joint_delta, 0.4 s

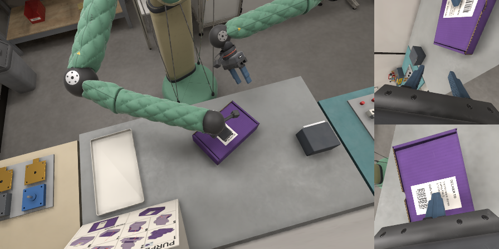R joints 56 50 -71 96 85 -73 -59, 771 -250 939, -5 34 -94, 99 16 0, 0. L joints 74 21 -102 121 23 -101 20, 657 -68 1038, 73 11 -67, -66 -11 -74, 60. Torso joints 853. Base. Camera 1020 -512 1802, -39 16 -91, 53 84 -8

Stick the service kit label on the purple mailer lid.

R495526506545500496520500 L505532516520530509484500 B500500500
